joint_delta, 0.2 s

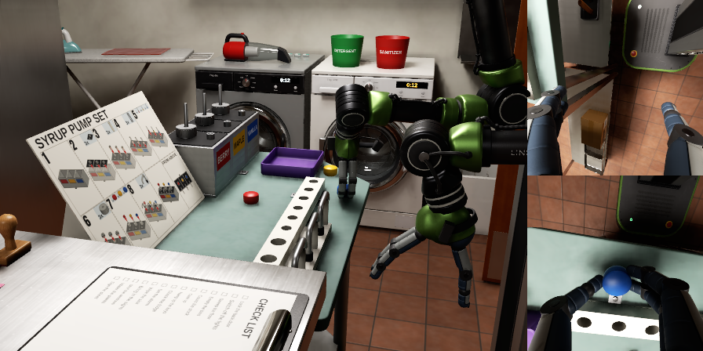R joints -17 -26 122 -40 -99 -90, 301 -226 829, 0 0 -100, -21 98 0, 29, tips 0 -22 144, 12 24 146, -12 23 146. L joints -4 -53 138 1 -110 2, 129 219 846, 25 0 -97, -97 3 -25, 126, tips 0 75 145, 12 -74 147, -12 -74 147. Torso joints 661. Base. Camera 181 1076 1340, 23 -91 -34, -97 -24 -1

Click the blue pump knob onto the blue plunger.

R582555530496487382485t500511497i500490497m500491497 L500500500500500501500i500500500m500500500 B500500500
